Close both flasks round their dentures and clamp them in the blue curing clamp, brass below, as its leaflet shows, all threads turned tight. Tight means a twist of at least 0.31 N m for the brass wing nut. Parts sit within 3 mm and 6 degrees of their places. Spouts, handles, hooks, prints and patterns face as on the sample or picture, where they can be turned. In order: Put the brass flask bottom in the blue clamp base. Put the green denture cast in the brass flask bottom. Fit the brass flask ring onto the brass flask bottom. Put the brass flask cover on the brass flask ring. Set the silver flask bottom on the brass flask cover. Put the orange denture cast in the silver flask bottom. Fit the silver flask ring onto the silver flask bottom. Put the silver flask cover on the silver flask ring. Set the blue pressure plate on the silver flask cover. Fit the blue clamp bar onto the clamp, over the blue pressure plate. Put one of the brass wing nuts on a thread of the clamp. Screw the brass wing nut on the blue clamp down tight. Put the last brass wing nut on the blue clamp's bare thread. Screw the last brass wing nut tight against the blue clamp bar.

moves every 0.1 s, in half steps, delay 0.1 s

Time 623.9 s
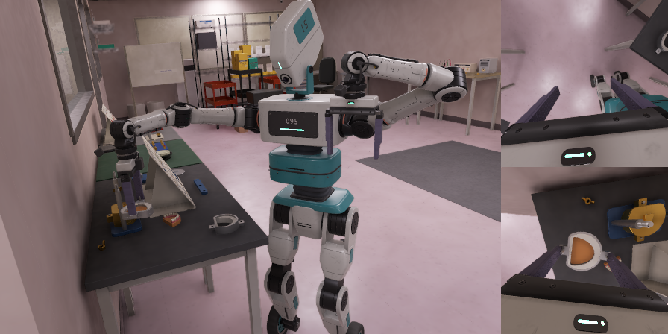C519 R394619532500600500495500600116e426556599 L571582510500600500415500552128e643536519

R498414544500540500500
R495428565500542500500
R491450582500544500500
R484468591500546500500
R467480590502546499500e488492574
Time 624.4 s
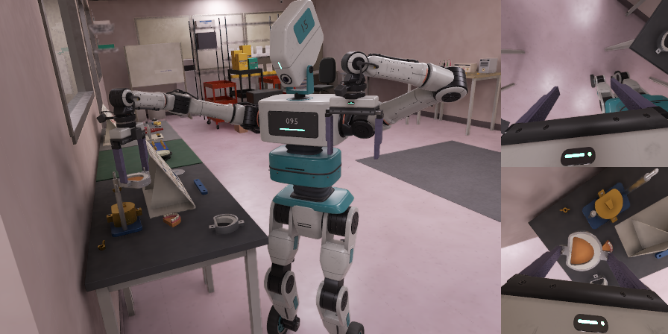C519 R393597546499600500535501594116e424547613 L571582510500600500415500552128e643536519

R450486583502546499500
R433492569500544500500
R421498558500542500500
R417514545500540500500
R424534531501538502500
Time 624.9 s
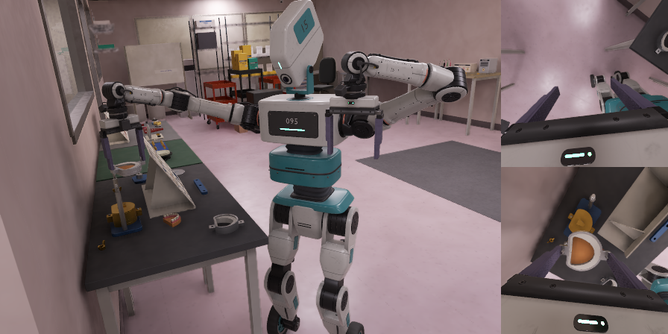C519 R377594567501600499571500570116e421547625 L571582510500600500415500552128e643536519

R445562519501534502500
R468584509501532502500
R485594505501526502500
R496594501500520500500
R499580498500512500500
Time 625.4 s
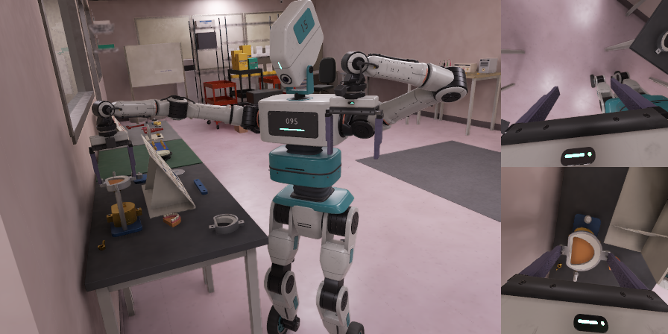C519 R364613573500600500590500544116e419555623 L571582510500600500415500552128e643536519

R500560500
R502538499
R501520502
R500508500
R500500500
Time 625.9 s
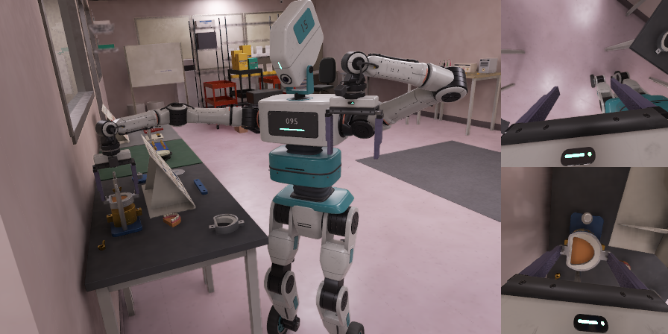C519 R364628573500600500592500539116e418561625 L571582510500600500415500552128e643536519

hold
hold
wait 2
R503496500
hold
hold
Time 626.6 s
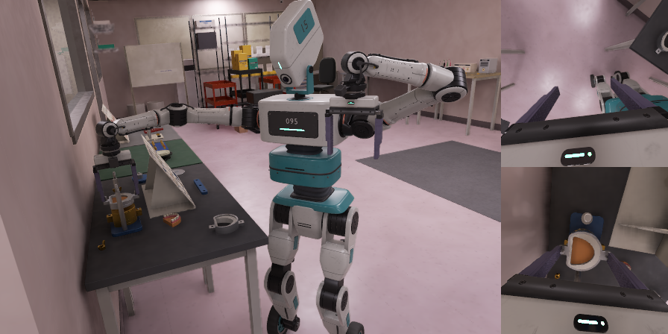C519 R364628573500600500592500539116e418561625 L571582510500600500415500552128e643536519

hold
R500500500
R500502500
R500504500498500501500
R500504500
R500504500
